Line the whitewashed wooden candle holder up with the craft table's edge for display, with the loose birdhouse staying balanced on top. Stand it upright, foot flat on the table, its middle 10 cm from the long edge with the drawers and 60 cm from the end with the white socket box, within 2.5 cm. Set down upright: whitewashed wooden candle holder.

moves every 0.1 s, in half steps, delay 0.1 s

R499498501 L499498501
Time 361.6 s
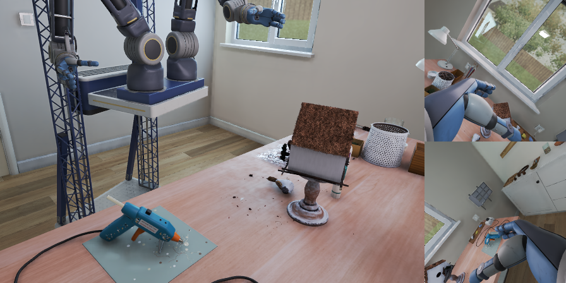C522 R411537455593503463464530412080t513490603i518589604m503590605r489590602e398453496 L541494485486508401402487513081t513510603i518411604m503411605r489410602e479437580

R501502499
R505506491499498501500e502508483
R516514480497494503500e507516460
R529524467497492503500e508524450
R545532455494490503500
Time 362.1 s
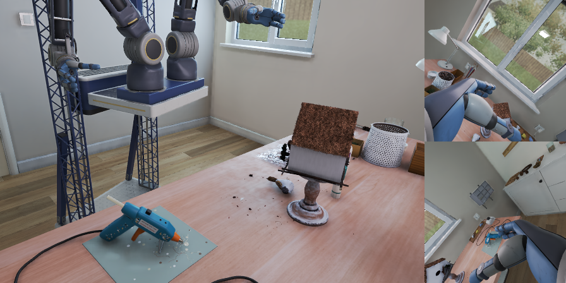C522 R414539451594504466466528410080t513490603i518589604m503590605r489590602e399454492 L541493485486508401402487513081t513510603i518411604m503411605r489410602e479437580

R561536447492486506500
R570538443492484509500
R579538442492484509500e517532450
R582536445492482509500e520532453
R583534446492482509500
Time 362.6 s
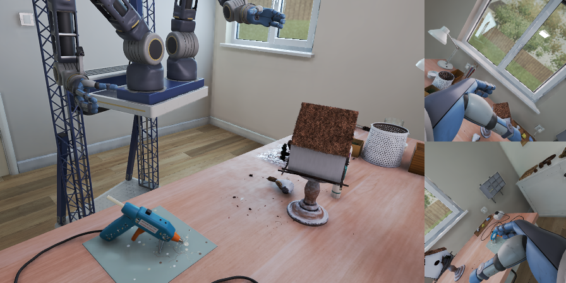C522 R432550437597508479478520404080t513490603i518589604m503590605r489590602e402463477 L541494485486508401402487513081t513510603i518411604m503411605r489410602e479437580

R586532449492482509500
R588530451490482507500
R589530452490484507500
R589530455492484509500
R589528455492484509500
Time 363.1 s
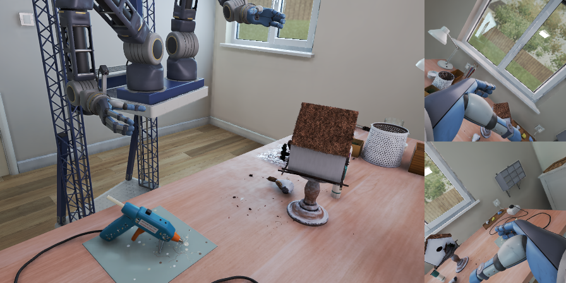C522 R457559423599515495493510401080t513490603i518589604m503590605r489590602e413472463 L541494485486508401402487513081t513510603i518411604m503411605r489410602e479437580

R591528456493484507500
R591528459493486507500e546532469
R591528459493488507500
R591526459493488507500
R594528462495488506500
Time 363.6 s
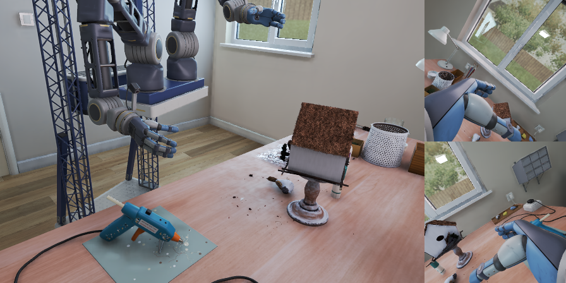C522 R482568411597522508507504400080t513490603i518589604m503590605r489590602e426481454 L541494485486508401402487513081t513510603i518411604m503411605r489410602e479437580

R594528462494490503500
R592528463494492503500
R592530466497496503500
R594532467499498501500
R594532470
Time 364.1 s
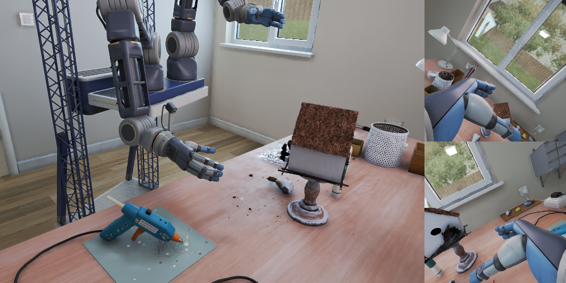C522 R508576401596525515515500401080t513490603i518589604m503590605r489590602e442492448 L541494485486508401402487513081t513510603i518411604m503411605r489410602e479437580

R591534473
R580534479e544552492
R563532485
R544526492
R525518499
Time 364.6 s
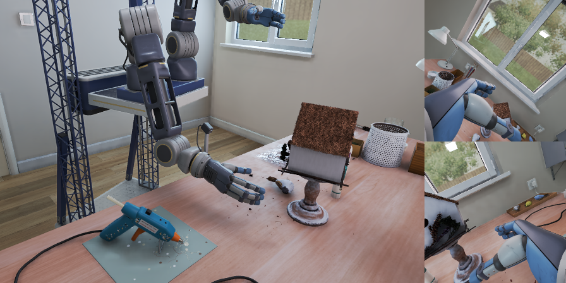C522 R530586395596525515516500401080t513490603i518589604m503590605r489590602e455506445 L541494485486508401402487513081t513510603i518411604m503411605r489410602e479437580

R513508501
R504502501
hold
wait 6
R497496503
hold
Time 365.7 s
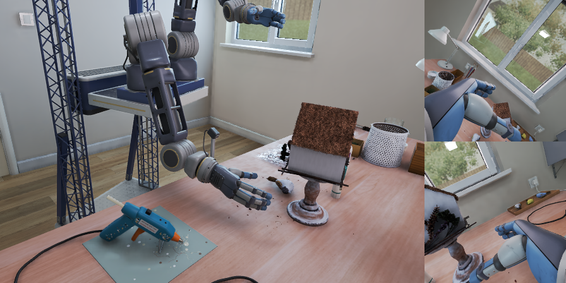C522 R532588394596525515515500401080t513490603i518589604m503590605r489590602e458509445 L541494485486508401402487513081t513510603i518411604m503411605r489410602e479437580

R497496503
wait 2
Rt500501500i500499500m500499500r500499500
R506498503t500512501i500488501m500488500r500488500
R514500502503500497500t500511501i500486501
R528502505505500491500t500514500i500487500m500488500r500489500
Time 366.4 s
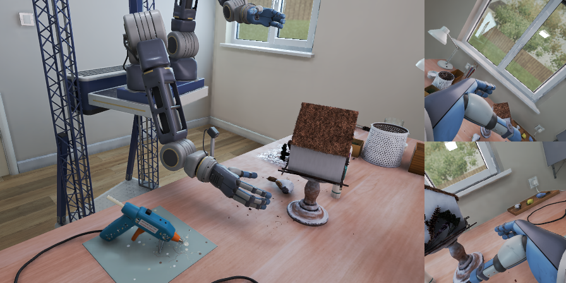C522 R532588395596526515515500401080t513493604i518585605m503587605r489587602e458509445 L541494485486508401402487513081t513510603i518411604m503411605r489410602e479437580

R543502507505502489500t500504500i500499500m500499500r500494500
R556504511507502484500t501520499i500491500m500494499r500494500
R565504512509500481500t500507500i500496500m500498500
R565504512509500484500t501522497i500487499m500493499
R563502512507500487500t499493500i500502500m500498500
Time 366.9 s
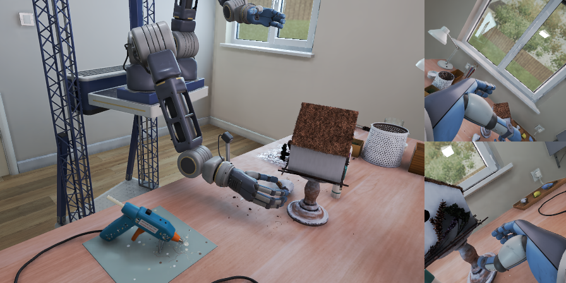C522 R545589396598513515515505401046t513514604i518570605m503574605r490573602e463517445 L541494485486508401402487513081t513510603i518411604m503411605r489410602e479437580

R557500510503502491500m500498500
R551498510501502496500
R541498509501500499500
R534498507
R530496506
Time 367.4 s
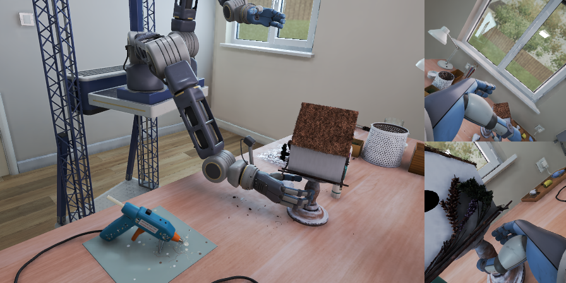C522 R560590399599506515515507401051t512507604i518571605m503572605r490572602e472523448 L541494485486508401402487513081t513510603i518411604m503411605r489410602e478437580

R523496505
R513498504
R507498504
hold
hold
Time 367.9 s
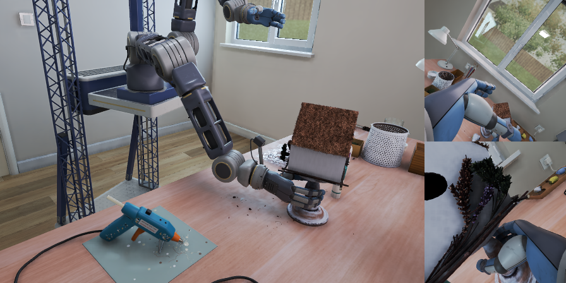C522 R566589400599505515515507401052t512507604i518572605m503572605r490572602e475525449 L541494485486508401402487513081t513510603i518411604m503411605r489410602e478437580

hold
R500498500
hold
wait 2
R503494503500500497500t501506500i500496500m500495500r500495500
R509492503501500496500
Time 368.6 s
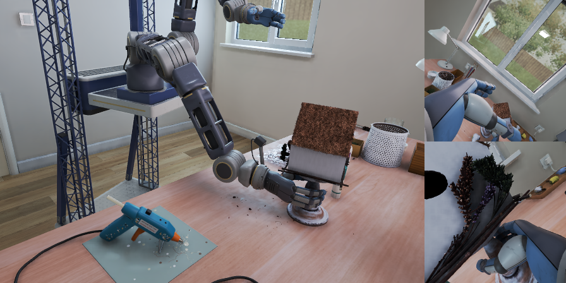C522 R566589400599505515515507401052t512507604i518571605m503571605r490572602e475525449 L541494485486508401402487513081t513510603i518411604m503411605r489410602e479437580

R516488504502502489500i500495500m500495500r500495500
R520482505505502483500t500501500i500499500m500500501r500496500
R517480505505502483500t500505500i500497500m500499500
R507482504505502483500t500502500m500498500
R501482501504500487500t500503500i500497500
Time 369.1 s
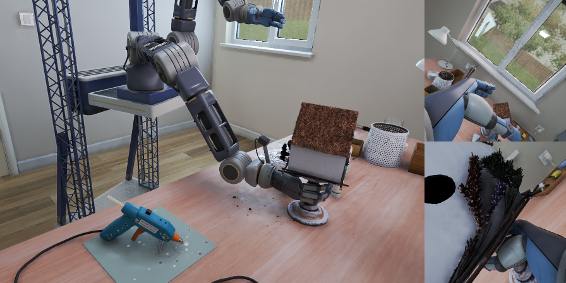C522 R571586400599493514515509401040t513514604i518566606m503567605r490565602e477528450 L541494485486508401402487513081t513510603i518411604m503411605r489410602e479437580

R500480500503500491500t500499500i500499500m499500500
R499472501m500499500
R499464501
R499458501
R499458501
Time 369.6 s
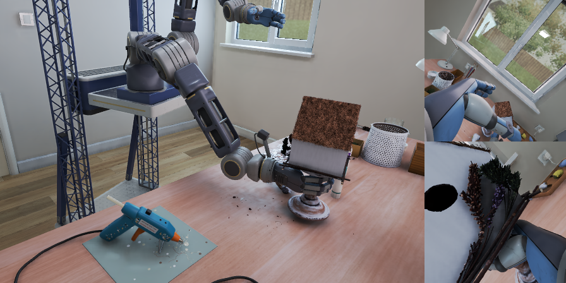C522 R571579400598487514515510402038t512514604i517565605m503565605r490565602e476526450 L541493485486508401402487513081t513510603i518411604m503411605r489410602e478437580

R499466501
R499478501
R500488503t502500500
hold
hold
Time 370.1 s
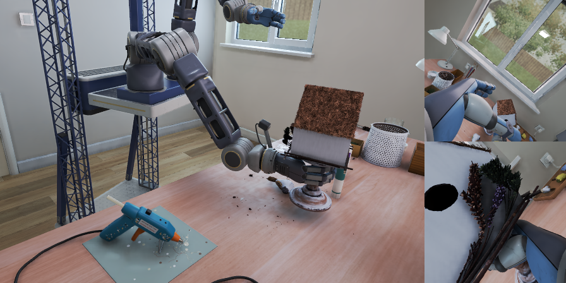C522 R571573400598487514515510402038t512514604i517565605m503564605r490565602e475520449 L541494485486508401402487513081t513510603i518411604m503411605r489410602e478437580

R499496501
Ri501500499
R494494503
R489492509
R481492515i501500500
R472492524
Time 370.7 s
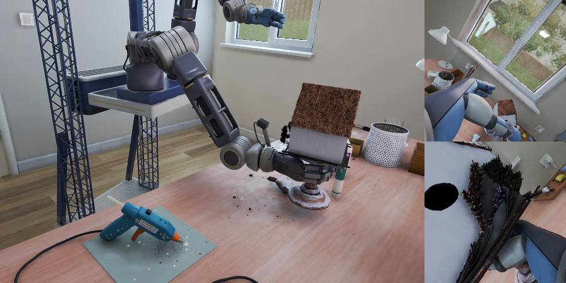C522 R569573402598487514515510402038t513514604i518565605m503564605r490565602e474519449 L541494485486508401402487513081t513510603i518411604m503411605r489410602e478437580

R460490531i500500501e470472491
R452488537
R445492544i500499501
R439494550t501501501
R436494550
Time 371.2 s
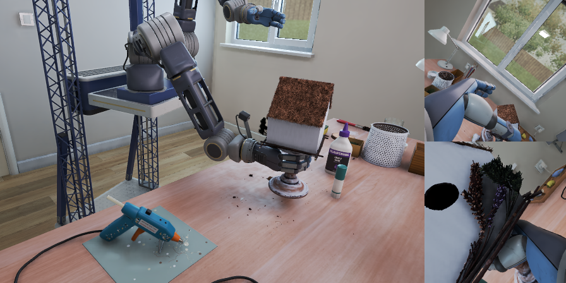C522 R557571411598487513515510402039t513513604i518566606m503564605r490565602e467511447 L541493485486508401402487513081t513510603i518411604m503411605r489410602e478437580

R436496550
R438498551i500498499
R435500552t501501500e464488494
R435502552
R436504550t501501499
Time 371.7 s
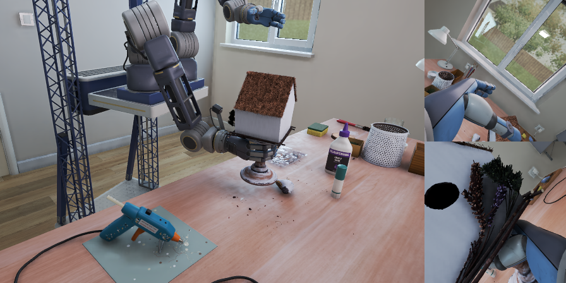C522 R540571425598487513514510402038t513514605i518564605m503564605r490565602e458505446 L541494485486508401402487513081t513510603i518411604m503411605r489410602e478437580

R441508549
R445514544499500499500
R454520537
R465526528t501500500
R478530518
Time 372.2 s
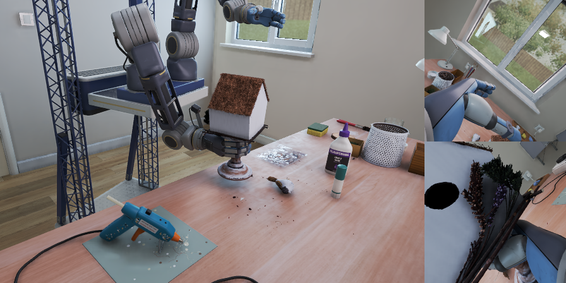C522 R526576436598487513514510402037t513514604i518564605m503564605r490565602e451506444 L541493485486508401402487513081t513510603i518411604m503411605r489410602e478437580

R489530509i501500501
R496524504
R497518503t501499500
R499514501
R500512500
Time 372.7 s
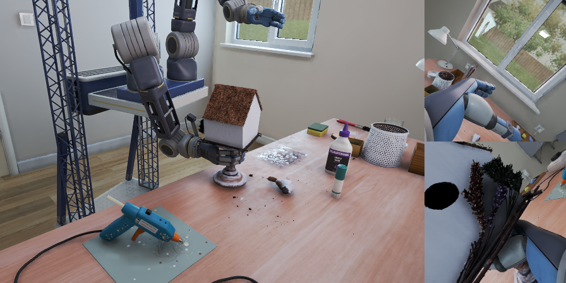C522 R523583438598486513515509402038t513514604i518565606m503564605r490565602e451514443 L541494485486508401402487513081t513510603i518411604m503411605r489410602e478437580

R501508501
R500506503i499500499
R499504501t499500500
hold
Ri500501500
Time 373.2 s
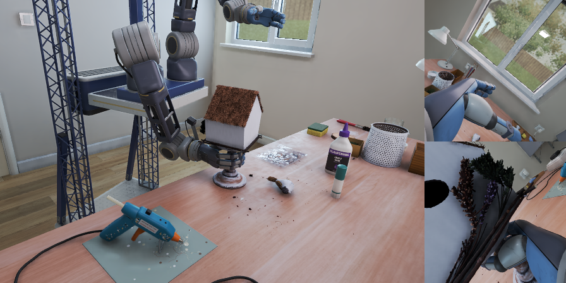C522 R523586438598487513515509402038t513513604i518564605m503564605r490565602e452516443 L541494485486508401402487513081t513510603i518411604m503411605r489410602e478437580

hold
Rt500494500i500507500m500507500r500506500
R499500501t500482500i500518500m500519500r500517500
R496502502t500477499i500521500m500524500r500521500
R496504502e491508497
R494506500i500508498r500509499
R487504499r500505500
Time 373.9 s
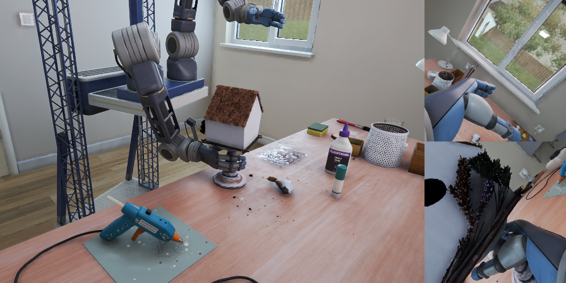C522 R523586438598487513515510402080t512492604i518586605m503587606r489585603e451517442 L541493485486508401402487513081t513510603i518411604m503411605r489410602e479437580

R480500498r500503500
R470498497
R460498496
R446498493499500504500
R435496491496498510500
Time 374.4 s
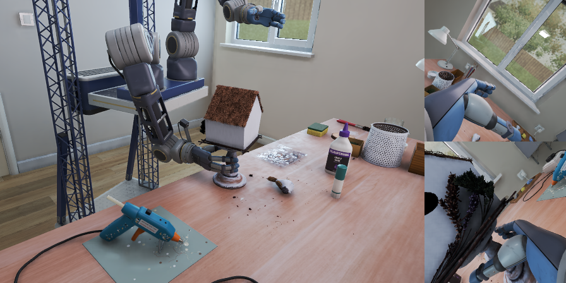C522 R517587437598487513515510402080t512489603i518585605m503589605r489590602e447517442 L541494485486508401402487513081t513510603i518411604m503411605r489410602e479437580

R425494490492498517500
R420494488489498526500
R419496490487498532500
R422496490487498532500
R433496492489498526500
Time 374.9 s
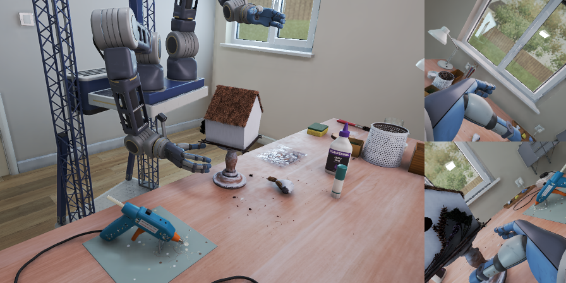C522 R497587434599507515515505401080t512489603i517585605m503589605r489590602e439506443 L541494485486508401402487513081t513510603i518411604m503411605r489410602e479437580

R446498493491498522500
R463500495493500516500
R477498498497500509500
R489498500
hold
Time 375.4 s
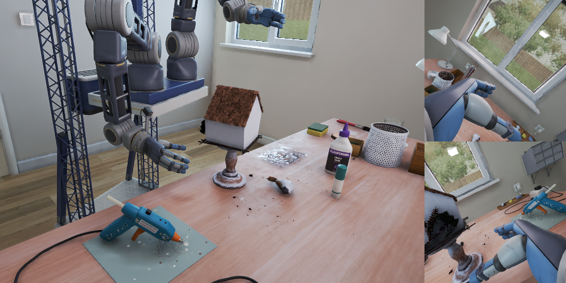C522 R484588432596526515515501401080t512489603i517585605m503589605r489590602e436498445 L541494485486508401402487513081t513510603i518411604m503411605r489410602e479437580

hold
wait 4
R501498501
hold
hold
hold
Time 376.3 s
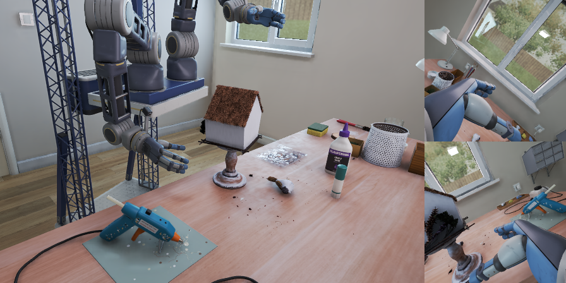C522 R484588432596526515515501401080t512489603i517585605m503589605r489590602e436498445 L541494485486508401402487513081t513510603i518411604m503411605r489410602e479437580

hold
hold
hold
hold
hold
